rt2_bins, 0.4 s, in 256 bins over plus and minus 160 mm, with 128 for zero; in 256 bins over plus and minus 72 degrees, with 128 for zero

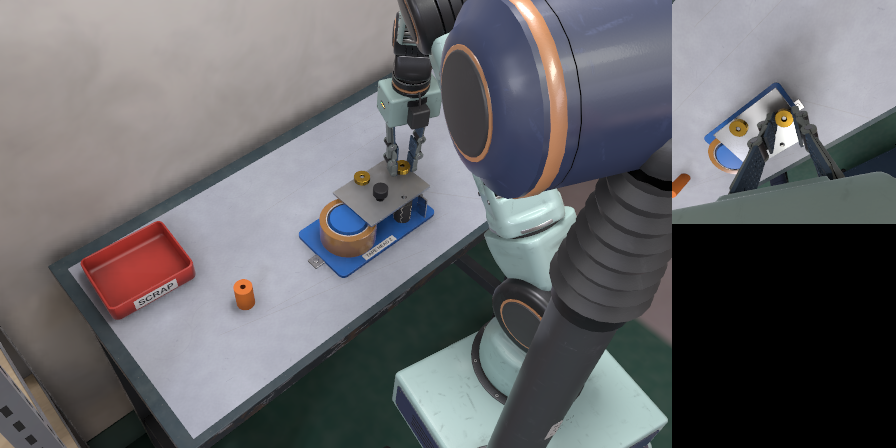R 498 -103 92, 1 0 -100, -16 -99 0, 27. Base. Camera -235 428 997, 56 -30 -77, -47 -88 0

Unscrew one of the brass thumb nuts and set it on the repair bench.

0 128 127 128 127 128 214 223 128 128 128
